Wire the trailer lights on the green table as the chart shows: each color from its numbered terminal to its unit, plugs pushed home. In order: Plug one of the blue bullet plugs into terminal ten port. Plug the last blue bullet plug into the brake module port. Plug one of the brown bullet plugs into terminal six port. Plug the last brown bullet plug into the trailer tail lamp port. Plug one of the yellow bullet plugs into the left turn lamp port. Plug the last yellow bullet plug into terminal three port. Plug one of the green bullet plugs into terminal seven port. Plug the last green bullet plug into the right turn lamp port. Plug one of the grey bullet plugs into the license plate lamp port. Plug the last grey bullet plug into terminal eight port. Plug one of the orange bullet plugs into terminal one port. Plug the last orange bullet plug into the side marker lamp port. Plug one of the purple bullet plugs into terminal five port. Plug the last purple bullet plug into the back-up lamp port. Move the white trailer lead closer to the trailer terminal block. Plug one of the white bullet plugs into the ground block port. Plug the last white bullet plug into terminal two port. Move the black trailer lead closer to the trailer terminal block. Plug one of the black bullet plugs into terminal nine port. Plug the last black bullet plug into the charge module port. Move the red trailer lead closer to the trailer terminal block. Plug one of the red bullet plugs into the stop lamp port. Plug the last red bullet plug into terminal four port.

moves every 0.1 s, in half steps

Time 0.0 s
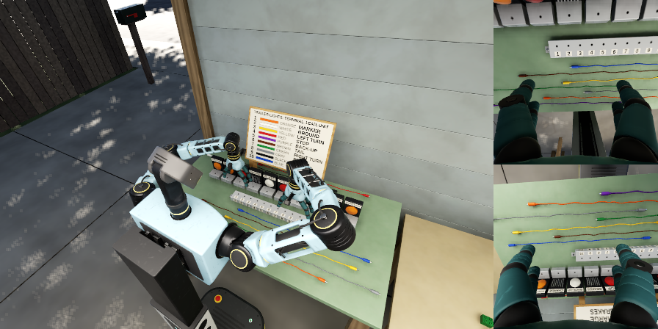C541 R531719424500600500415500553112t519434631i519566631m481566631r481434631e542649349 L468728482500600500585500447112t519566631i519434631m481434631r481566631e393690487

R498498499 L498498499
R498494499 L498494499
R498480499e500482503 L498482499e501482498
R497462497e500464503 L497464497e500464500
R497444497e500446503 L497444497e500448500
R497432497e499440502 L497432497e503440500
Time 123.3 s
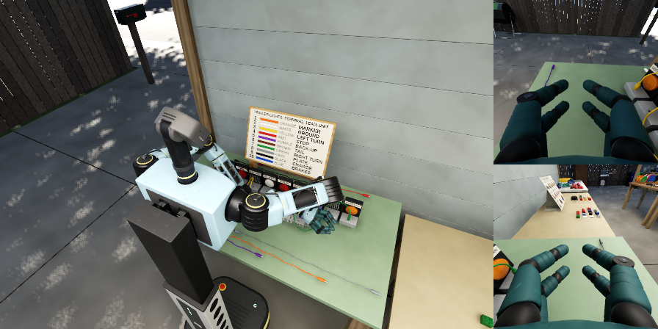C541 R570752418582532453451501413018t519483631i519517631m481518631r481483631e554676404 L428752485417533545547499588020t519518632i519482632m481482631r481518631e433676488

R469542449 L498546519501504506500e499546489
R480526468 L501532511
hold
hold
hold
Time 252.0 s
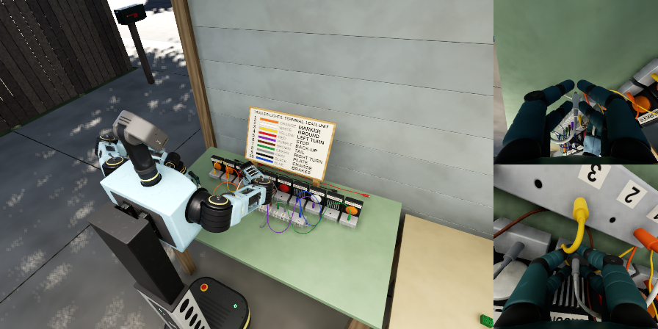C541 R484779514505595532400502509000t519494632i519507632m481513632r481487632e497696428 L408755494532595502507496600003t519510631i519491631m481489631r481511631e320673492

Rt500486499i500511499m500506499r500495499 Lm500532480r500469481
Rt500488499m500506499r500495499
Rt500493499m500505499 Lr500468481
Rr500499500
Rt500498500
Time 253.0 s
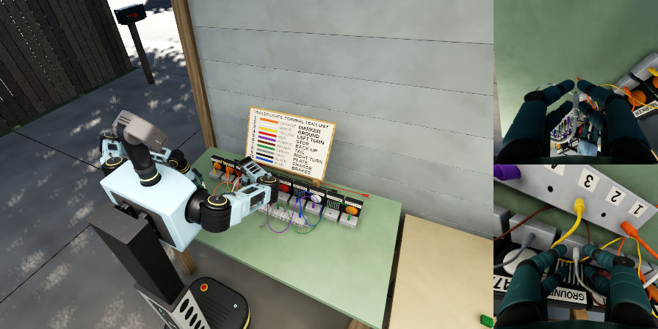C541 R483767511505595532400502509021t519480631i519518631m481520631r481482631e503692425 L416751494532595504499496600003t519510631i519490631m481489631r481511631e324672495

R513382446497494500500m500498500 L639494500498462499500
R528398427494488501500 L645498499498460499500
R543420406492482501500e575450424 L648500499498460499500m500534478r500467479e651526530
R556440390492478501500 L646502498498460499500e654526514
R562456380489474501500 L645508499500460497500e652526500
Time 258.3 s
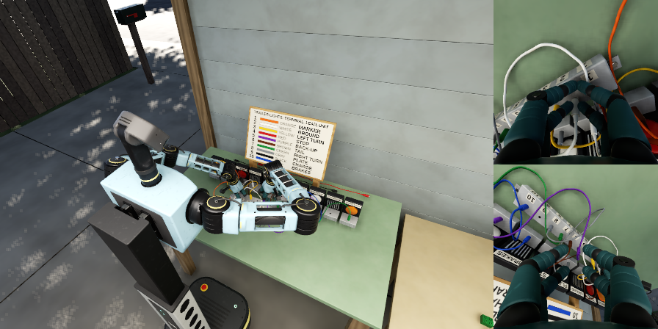C541 R508741462495598521404501473019t519482631i519518631m481518631r481483631e530673378 L466779498518598511454499589000t519508629i519496629m481489631r481511631e387694492

L497508500r500486494
hold
hold
hold
L497506500
L497508500
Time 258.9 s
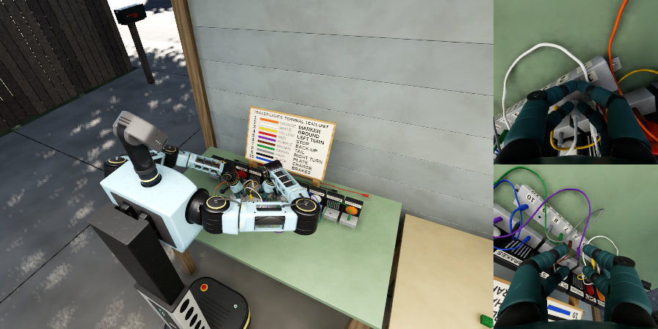C541 R508741462495598521404501473019t519482631i519518631m481518631r481483631e530673378 L466780498518598511454499589000t519508629i519496629m481490630r481510631e387694491

hold
L499506502
hold
hold
L499506502
L499508502
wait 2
L499510502
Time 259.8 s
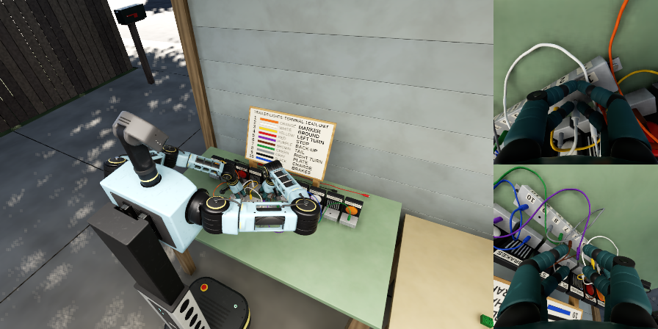C541 R508741461495598521404501473019t519482631i519518631m481518631r481483631e530673378 L466780498518598511454499589000t519508629i519496629m481491630r481509630e387694491

hold
hold
L499512502
L499514502
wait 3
L499512502495500509500
L499510502492500516500
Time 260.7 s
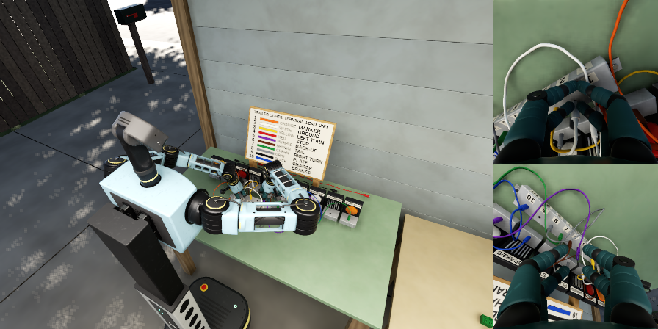C541 R508741461495598521404501473019t519482631i519518631m481518631r481483631e530673378 L466780498516598510454499589000t518508629i519496629m481491630r481509630e387694491

L499510502492500516500t500496499
L499510502494500511500
hold
L499508502
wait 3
L499510502
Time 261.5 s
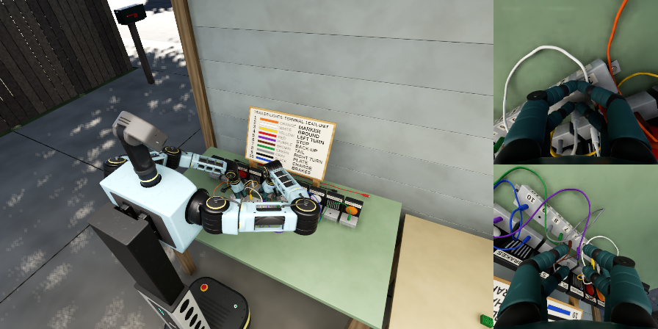C541 R508741461495598521404501473019t519482631i519518631m481518631r481483631e530673378 L466781498510599507454499589000t518508629i519496629m481491630r481508630e391694489

hold
hold
L502512501
L502514501
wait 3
L499510502
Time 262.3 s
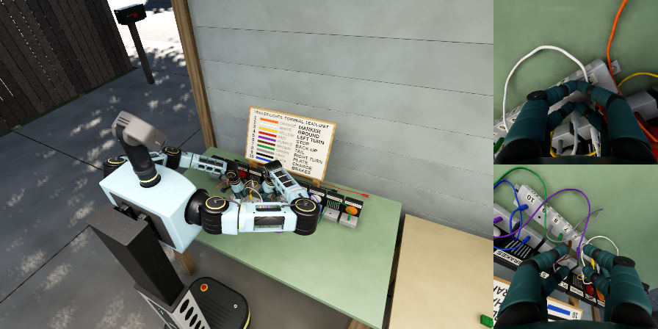C541 R508741461495598521404501473019t519482631i519518631m481518631r481483631e530673378 L466781498510599507454498589000t518508629i519496629m481492630r481508630e391695489

L499506502
hold
Lr500489496
Lt500500499i500502499m500506498r500495498
Lt500507501i500492501m500496500r500505500
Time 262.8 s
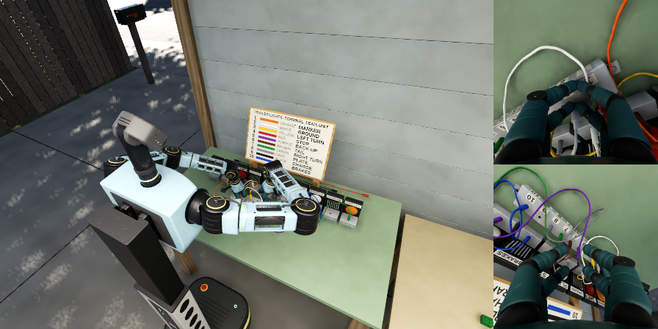C541 R508741462495598521404501473019t519482631i519518631m481518631r481483631e530673378 L466781498510599507454499589000t518508629i519496629m481492630r481508630e391694489

Lt500512502i500484502m500489501r500512501
Lt500512502i500483502m500487501r500513501
Lt500513502i500484502m500488501r500512501
Lt500512503i500486502m500495501r500510501
L496506502t501511503i500489502
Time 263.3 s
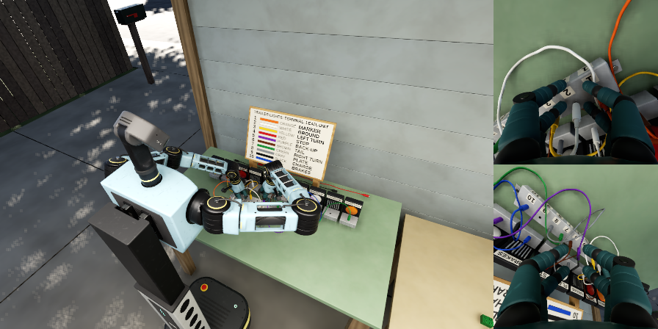C541 R508741461495598521404501473019t519482631i519518631m481518631r481483631e530673378 L466781498509599506454499589024t518517629i519477631m481478631r481521631e391694489

L496504502t501511503i500498501m500501500r500506501
L496498505503500493500t500507502r500502500
L496490505507500485500t500499500i500509498m500506498r500494499
L498480506510500478500t500493498i500513496m500511496r500488496
L497472503511500473500t500491498i500513496m500513496r500487497
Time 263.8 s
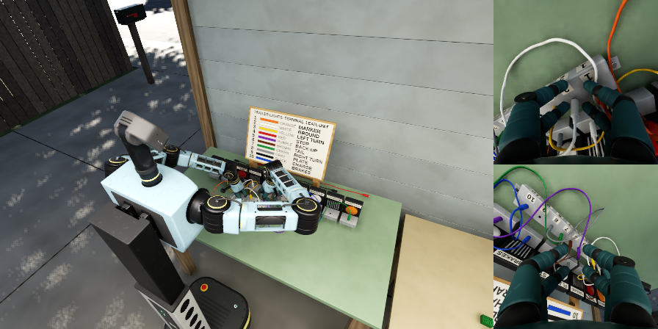C541 R508741462495598521404501473019t519482631i519518631m481518631r481483631e530673378 L467779499517598510454498589016t519516629i519484629m481485629r481515629e388694491

L500472500510500475500m500509497e461484525
L500476497506500479500t500498500i500502500m500502500r500498500
Lt500508502i500491503m500490503r500510503
R498500499 Lm500488503r500512503
Lt500507502m500491503r500509503
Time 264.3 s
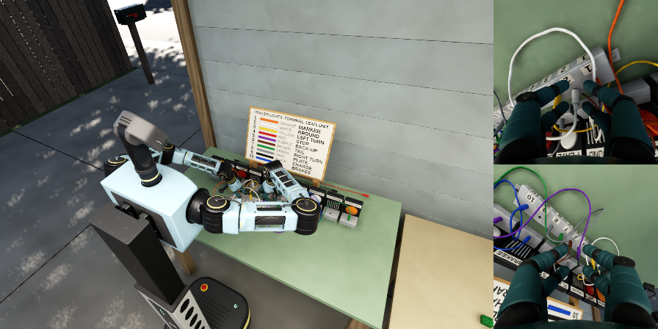C541 R508741462495598521404501473019t519482631i519518631m481518631r481483631e530673378 L467775499527595514454500589021t519519630i519482630m481480631r481519631e382692495

L497498500501500498500m500497501r500503501
hold
hold
L497500500500500500500
Lt500501500
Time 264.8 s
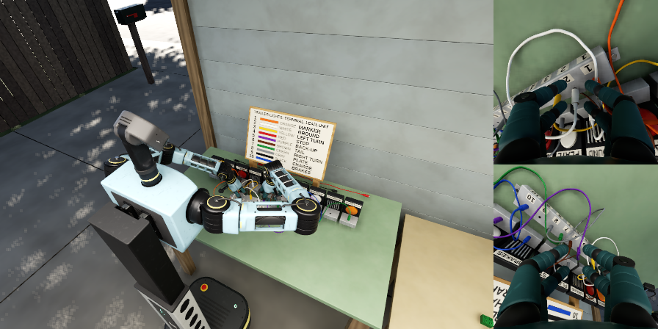C541 R508741462495598521404501473019t519482631i519518631m481518631r481483631e530673378 L467775499528595515453500589024t519520631i519480631m481479631r481521631e382691495

hold
Lt500495500i500505500m500506500r500494500
hold
Lm500506500r500494500
Lt500495500i500505500m500506500r500494500
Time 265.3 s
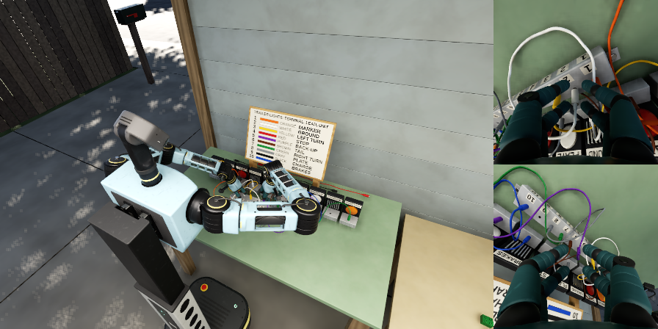C541 R508741462495598521404501473019t519482631i519518631m481518631r481483631e530673378 L467775499527595514453500589015t519516631i519484631m481485631r481515631e382692495

Lt500495500i500505500m500506500r500494500
Lt500495500m500506500r500494500
Lt500495500i500505500m500506500r500494500
Lt500495500i500505500m500501499r500499499
Lt500495500m500500499
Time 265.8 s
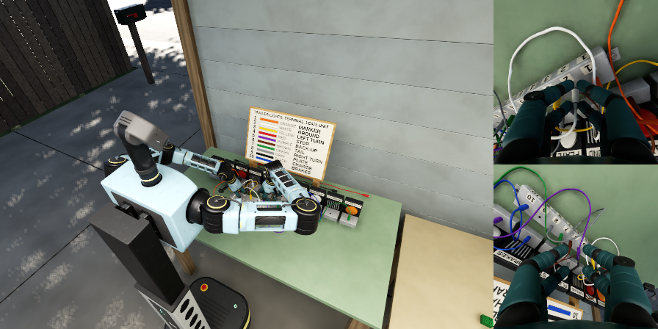C541 R508741462495598521404501473019t519482631i519518631m481518631r481483631e530673378 L467775499528595514453500589001t519508631i519491631m481488632r481511632e382691495

Lt500495500i500505500
Lt500499500i500501500m500504499r500497499
Lt500497498i500506497m500509497r500492497
Lt500498498i500504498m500508498r500493498
Lt500496497i500507496m500510496r500491496
Lt500498499i500503498m500505498r500495498
Lm500505498
Lt500497499i500505498m500507497r500493497
Lt500496499i500507498m500509497r500491497
hold
L496500499
L494502498t500498499i500503498m500505498r500495498
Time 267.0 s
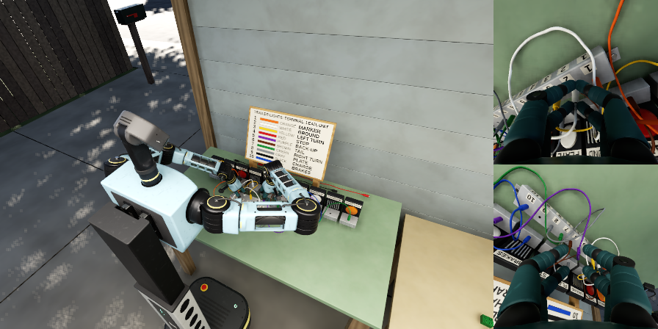C541 R508741462495598521404501473019t519482631i519518631m481518631r481483631e530673378 L467775499528595514454500589000t519506631i519493631m481491631r481509631e382691495

L494508498
L494514498t500496498i500506497m500508497r500492497
L494516498t500495498i500508497m500509496r500491496
L496520499
L496520499r500491497
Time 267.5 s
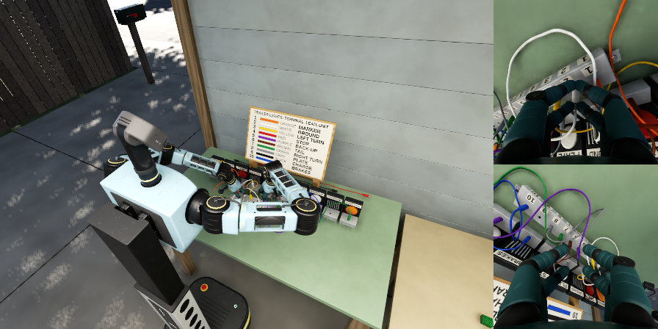C541 R508741461495598521404501473019t519482631i519518631m481518631r481483631e530673378 L467776499528595515454500589000t519505630i519493630m481491631r481509630e382692495

L496522499t500498499i500504498m500506498r500495498
Li500503498
L496516499
Lt500498499r500494499
hold
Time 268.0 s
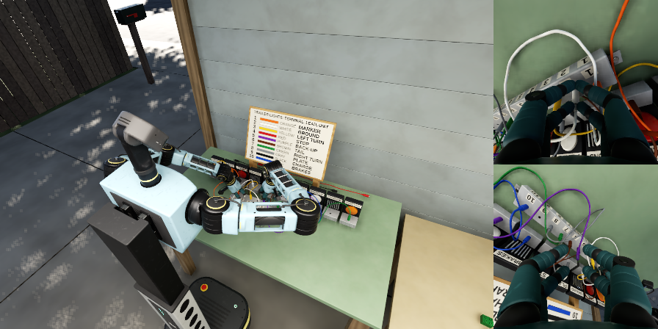C541 R508741461495598521404501473019t519482631i519518631m481518631r481483631e530673378 L467777498529595515454500589000t519506630i519493630m481491630r481509630e382693494

hold
L497506500
L497500500m500506499
L497498500i500503499
Lt500499499
Lt500502500i500500499m500503499r500498499
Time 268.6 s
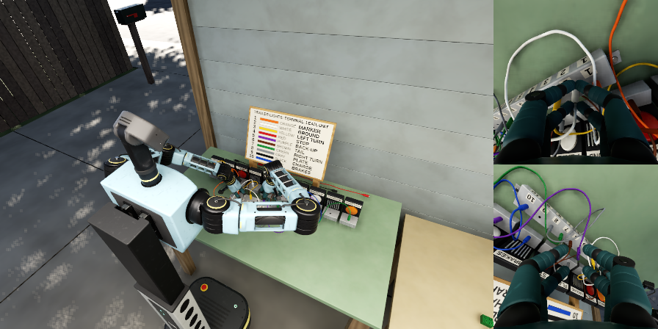C541 R508742462495598521404501473019t519482631i519518631m481518631r481483631e530673378 L467776499528595515454500589000t519506630i519493630m481490631r481509631e382692495

Lt500508500i500494500m500497499r500504499
Lt500512501i500489501m500493500r500508500
Lm500492500r500509500
Lm500492501
Lt500502500i500498500m500496500
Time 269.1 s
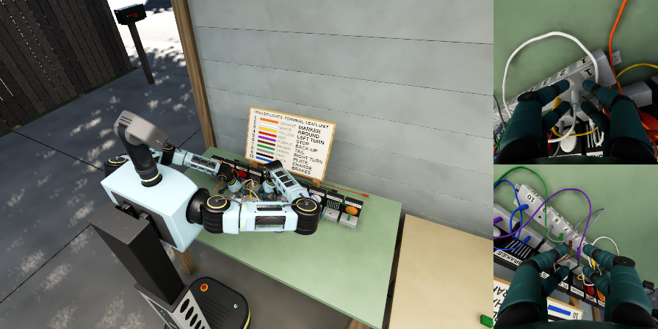C541 R508741462495598521404501473019t519482631i519518631m481518631r481483631e530673378 L467777499527595514453500589018t519517631i519483631m481483631r481516631e382693494

Lm500499500
R497498497 L496494499m500501500
R500490490498496499500 L493474497
R506482479498494499500 L487446494
R514470467497490497500 L479412491
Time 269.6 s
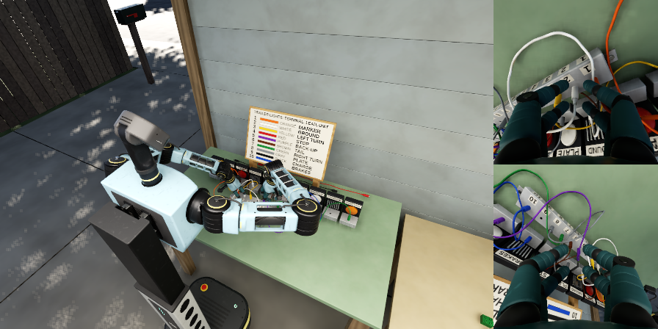C541 R509740460495598520404501471019t519482631i519518631m481518631r481483631e530672376 L466772498528595515453500589019t519518631i519483631m481482631r481518631e380691496

R517462457495486496500 L474390487e465444531
R521458452494484498500 L470376483499504502500r500499500
R522456451494484498500 L467374481498510506500
R522458451494484498500 L462390477494520511500
R522456451495484496500 L455408476493530515500
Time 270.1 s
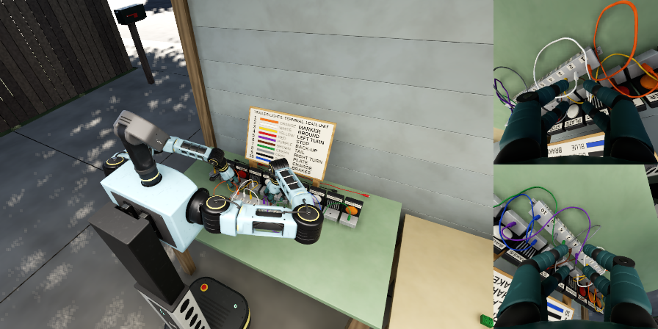C541 R514732450495599516408502461019t519482631i519518631m481518631r481483631e529669367 L459748495526596512459500591019t519518631i519483631m481482631r481517631e372679502

R522456451495484496500 L436420490495536516500
R522456451494484498500 L415422506496536517500
R522456451493484497500 L398422520497534516500
R519456451493484497500 L392424528497530513500
R519456451494484495500 L389426531498528512500e405454500
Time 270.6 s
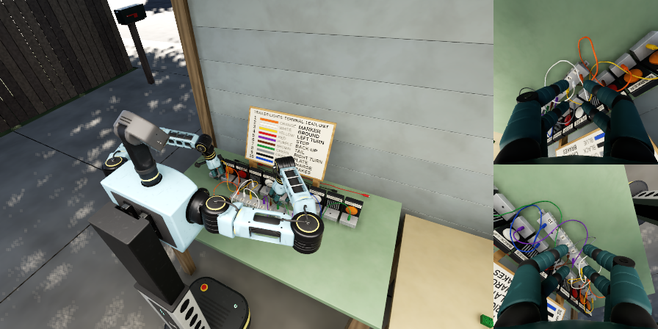C541 R519723440495599512413502451019t519482631i519518631m481518631r481483631e527666358 L442732497518598505482499598019t519518631i519483631m481482631r481517631e358670504

R522456451495484496500 L390428534498526512500
R522456451495484496500 L389428536498526512500
R523456449494482498500 L390428537498524512500
R522456451494482498500 L390428537500524510500
R522456451493484497500 L389428539500524510500
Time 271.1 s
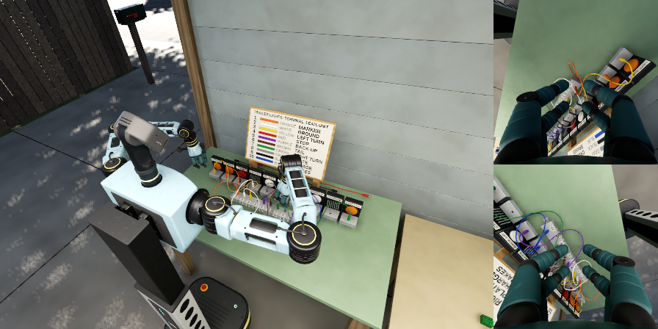C541 R524714430496600509420502440019t519482631i519518631m481518631r481483631e524665349 L420718505513599502499498600019t519518631i519483631m481483631r481517631e338663501

R522456451494484495500 L389428539500524510500
R522456451494484495500 L389428539500524510500
R522456451495484496500 L390428537500524510500
R522456451494484498500 L390428537501524511500
R522456451494484498500 L390428537501524511500
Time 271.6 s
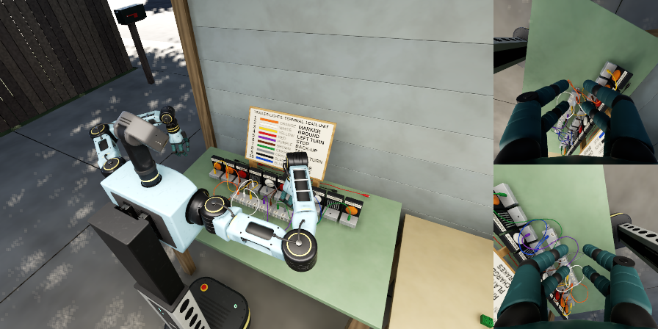C541 R528705420498600505427502431019t519482631i519518631m481518631r481483631e521664343 L398703513507600501516498599019t519518631i519483631m481483631r481517631e322660494

R522456451493484497500 L392430538501524511500e452486464
R521460452493484497500 L397434535500522510500
R517464457495486496500 L407438532500520510500
R515470466497488497500 L423450525498516509500
R511476473497492497500 L440460520499512507500
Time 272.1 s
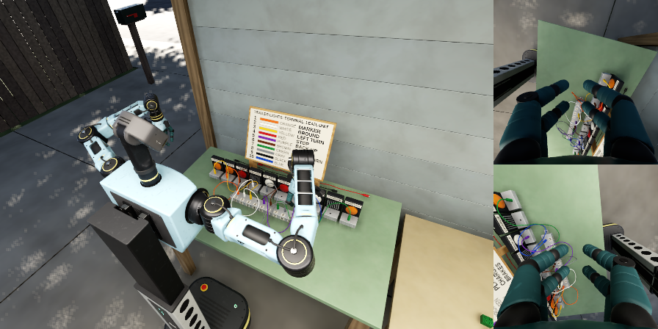C541 R532697411500600502435501424019t519482631i519518631m481518631r481483631e518663338 L379691519502600500530500595019t519518631i519483631m481483631r481517631e313658487

R507486482 L461476513499508504500
hold
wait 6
L500500497
hold
hold
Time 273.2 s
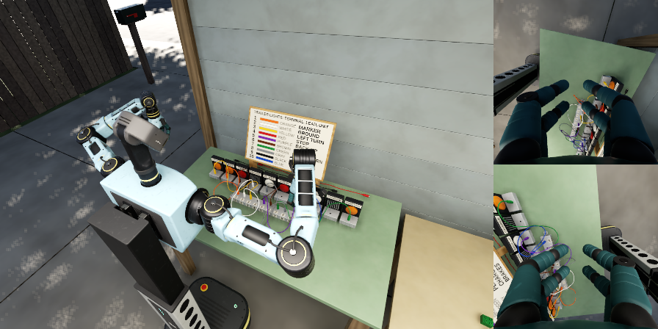C541 R533696410500600500436501424019t519482631i519518631m481518631r481483631e517663338 L375689521500600499533500594019t519518631i519483631m481483631r481517631e312658486

hold
Li500499500r500501500
Lt500507502i500493502m500493502r500507502
Lt500522504i500477504m500477504r500523504
Lt500535502i500462502m500461502r500539502
Lt500540498i500458499m500458498r500542499
Lt500529496i500469496m500469496
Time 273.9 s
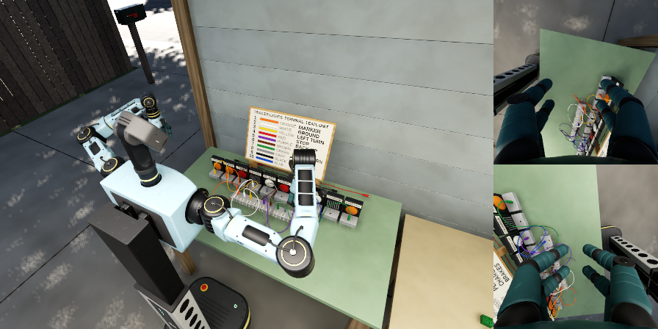C541 R533696410500600500436501424019t519482631i519518631m481518631r481483631e517663338 L375689521500600499533500594083t519551634i519451635m481451635r481549635e312658486

Lr500517496
hold
Lr500503499
hold
R498504499e503510503 L497504497
R498514499e502522504 L497516497e500514500
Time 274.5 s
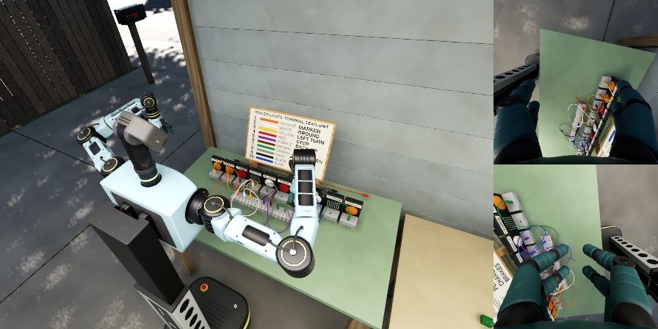C541 R533696410500600500436501424019t519482631i519518631m481518631r481483631e517663338 L375689521500600499533500594112t519566631i519434631m481434631r481566631e312658486

R498528499e502536504 L498530499e500530500
R498544499e502548501 L500544497e502544501
R498558499e500556500 L500556497e500554500
R498568499e498560499 L500568497e498560499
R500568497e498560499 L498568499e498562499
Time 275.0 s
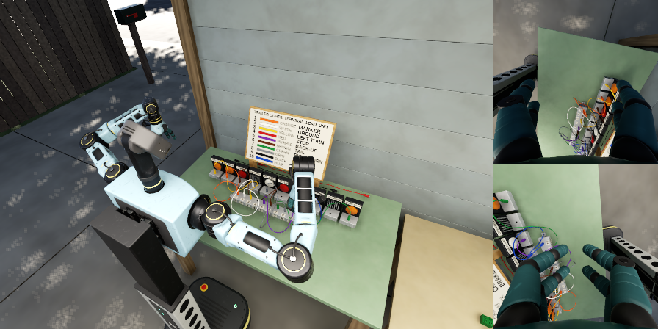C541 R533705410500600500436501424019t519482631i519518631m481518631r481483631e518673338 L376698521500600499533500594112t519566631i519434631m481434631r481566631e312667486

R500566497e498560499 L498566499e500562500
R500562497e500560500 L498564499e500562500
R498560499e500560500 L498560499e500562500
R498558499e502560501 L498558499e500560500
R498560499e502560501 L497560497e500560500
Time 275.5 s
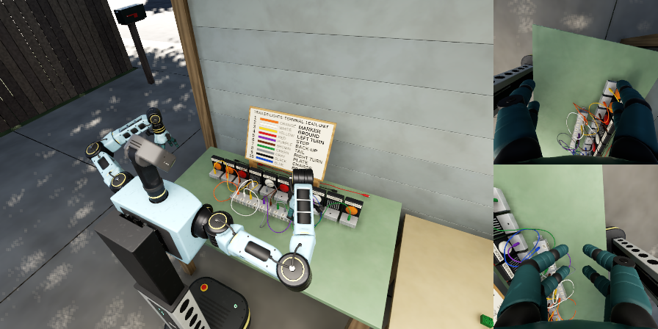C541 R533719410500600500436501424019t519482631i519518631m481518631r481483631e517685338 L375711521500600499533500594112t519566631i519434631m481434631r481566631e312680486

R498558499e502560501 L498558499e500560500
R498556499e502560501 L498558499e502560501
R498556499e502560501 L498556499e502560501
R498558499e500560500 L500558497e500560500
R498560499e500560500 L500558497e500560500
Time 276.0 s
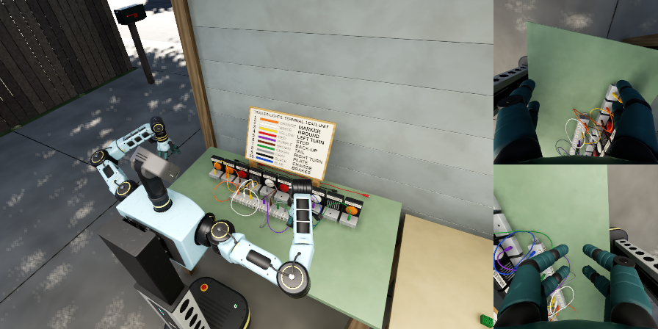C541 R533731410500600500436501424019t519482631i519518631m481518631r481483631e517697338 L375724521500600499533500594112t519566631i519434631m481434631r481566631e312692486

R497560497e500560500 L498560499e500560500
R497556497e502560501 L498556499e502560501
R498548499e502560504 L498548499e503558503
R500534497e503548505 L498534499e503544503
L498520499e502526501
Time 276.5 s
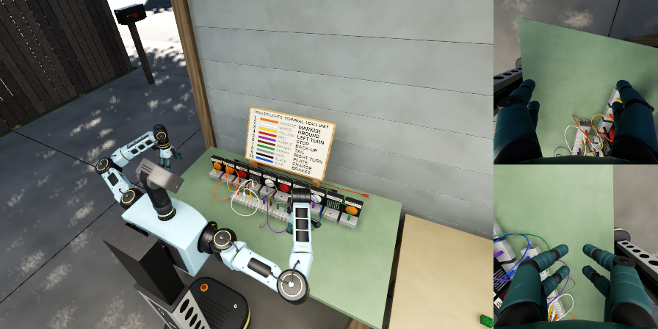C541 R533742410500600501436501424019t519482631i519518631m481518631r481483631e518709338 L375735521500600499533500594112t519566631i519434631m481434631r481566631e312704486

R500508497
R498502499
hold
hold
hold
B505499500
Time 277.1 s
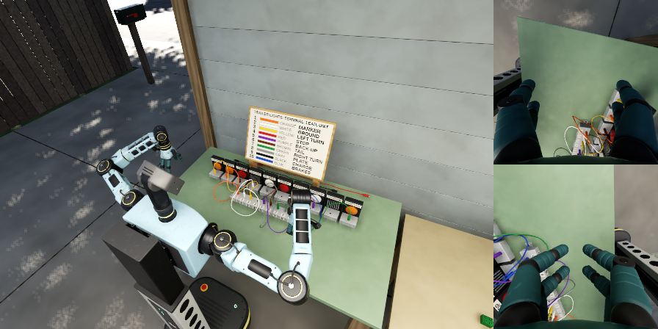C541 R533743410500600500436501424019t519482631i519518631m481518631r481483631e518711338 L375736521500600499533500594112t519566631i519434631m481434631r481566631e312705486

B516498501
B530496501
B541495501
B550493502
B555493502
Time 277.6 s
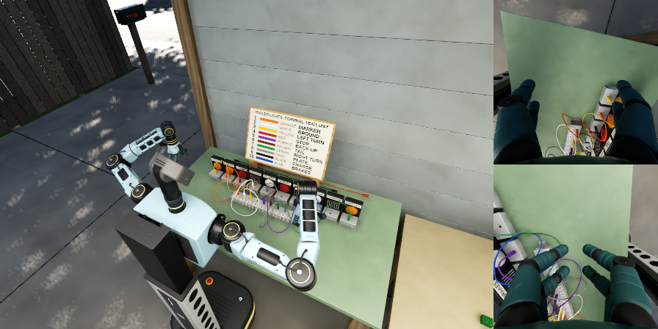C541 R543743423500600501436501423019t519482631i519518631m481518631r481483631e527711351 L384736533500600500532500595112t519566631i519434631m481434631r481566631e321705498

B556493502
B553493502
B546494502
B536495501
B523497501
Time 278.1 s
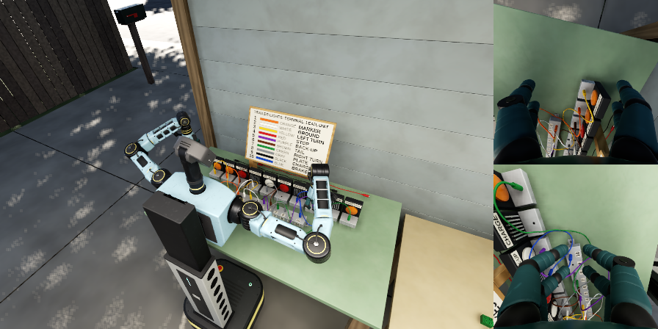C541 R558743444500600500436500423019t519482631i519518631m481518631r481483631e543711372 L399736554500600499532501595112t519566631i519434631m481434631r481566631e335705517

hold
hold
hold
hold
hold
